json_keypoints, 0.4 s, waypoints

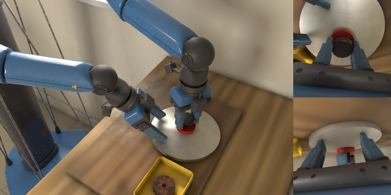R 521 27 42, 57 32 -76, -48 88 0, 75. L 586 62 64, 0 0 -100, 60 80 0, 40. Base. Camera 726 -430 627, -35 64 -69, 88 48 0
{"right": {"points": [452.6, -11.3, 133.4, 544.1, -15.1, 42.4, 498.3, 68.3, 42.6]}, "left": {"points": [585.8, 62.0, 184.4, 604.0, 86.1, 64.4, 567.9, 38.2, 64.4]}, "base": [0.0, 0.0, 0.000]}

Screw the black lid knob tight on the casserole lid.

{"right": {"points": [453.0, -10.9, 127.4, 543.4, -15.6, 35.3, 497.5, 67.9, 35.3]}, "left": {"points": [586.6, 63.6, 182.0, 611.0, 67.1, 62.1, 562.7, 60.0, 62.0]}, "base": [0.2, 0.1, 0.000]}
